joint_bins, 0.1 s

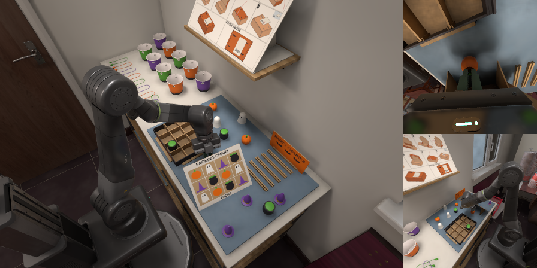R joints -16 28 102 -19 61 -48, 456 -19 70, -9 -33 -94, 96 -26 0, 7. Torso joints 373. Base. Camera 184 -447 883, 31 55 -78, 84 -54 -4

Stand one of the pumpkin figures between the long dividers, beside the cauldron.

128 129 128 128 128 128 10 128 128 128 128
